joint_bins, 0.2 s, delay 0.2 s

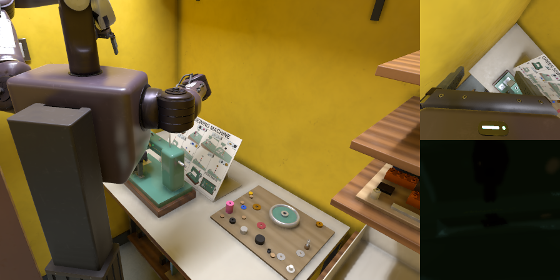R joints 85 6 -116 94 -65 -7 -141, 382 17 87, 1 -1 -100, -66 -76 0, 37. L joints 147 27 -129 79 -74 34 137, 601 216 554, 38 -1 -92, -1 -100 1, 110. Torso joints 808. Base. Camera -601 -372 822, 87 7 -48, 11 -99 6

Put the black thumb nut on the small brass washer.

131 131 134 146 120 125 148 85 128 128 128 128 128 128 128 255 128 128 128 128
